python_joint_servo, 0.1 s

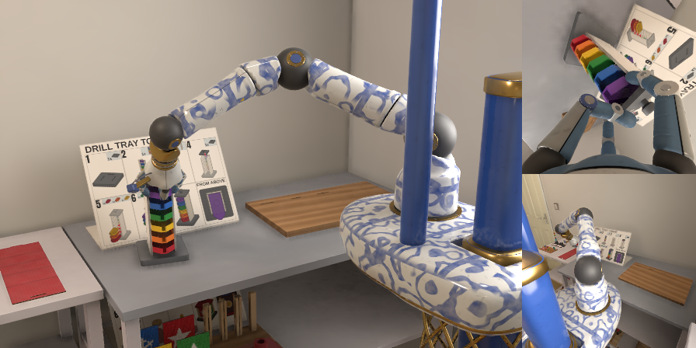R joints -38 61 44 72 97 -74 -67, 491 471 187, 61 -14 -78, 76 -18 62, 53, tips 0 28 103, 33 17 147, -33 17 147. Torso joints 584. Base. Camera -894 973 688, 83 -47 -29, -50 -87 -2
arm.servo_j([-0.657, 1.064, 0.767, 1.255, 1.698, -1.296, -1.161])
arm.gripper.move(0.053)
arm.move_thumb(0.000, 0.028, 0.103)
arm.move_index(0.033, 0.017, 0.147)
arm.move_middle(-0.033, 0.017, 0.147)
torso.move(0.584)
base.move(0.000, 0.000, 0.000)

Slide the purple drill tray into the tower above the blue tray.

arm.servo_j([-0.655, 1.065, 0.766, 1.252, 1.695, -1.293, -1.164])
arm.gripper.move(0.037)
arm.move_thumb(0.000, 0.028, 0.102)
arm.move_index(0.011, 0.013, 0.141)
arm.move_middle(-0.011, 0.014, 0.141)
